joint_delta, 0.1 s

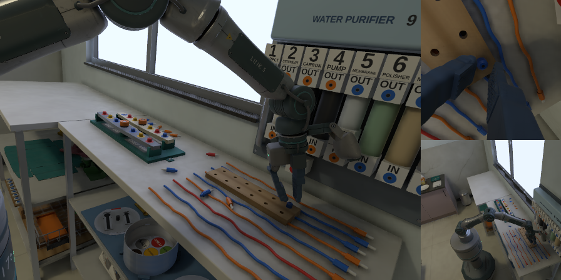R joints 10 53 65 -7 46 113, 784 -151 891, 25 -14 -96, 84 -45 29, 19. Torso joints 134. Base. Camera 292 -493 1197, 50 80 -33, 87 -48 15

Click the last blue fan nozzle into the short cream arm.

R500509499499491502500
